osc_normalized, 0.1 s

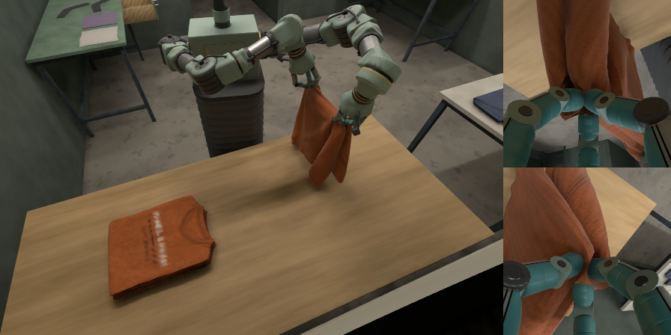R 283 308 353, -12 44 -89, -23 86 45, 4, tips 0 -12 145, 2 4 146, -13 3 143. L 503 366 356, -39 6 -92, 20 -97 -15, 3, tips 0 5 145, 6 -7 147, -12 -6 143. Base. Camera 1071 14 893, -61 5 -79, 11 99 -2

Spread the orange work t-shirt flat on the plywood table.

[0.015, -0.025, -0.029, 0.009, 0.000, -0.001, 0.63, 0.000, 0.000, 0.000, 0.000, 0.000, 0.000, 0.000, 0.000, 0.000, 0.018, -0.022, -0.032, 0.019, -0.008, -0.002, 0.60, 0.000, 0.000, 0.000, 0.000, 0.000, 0.000, 0.000, 0.000, 0.000, 0.000, 0.000, 0.000]
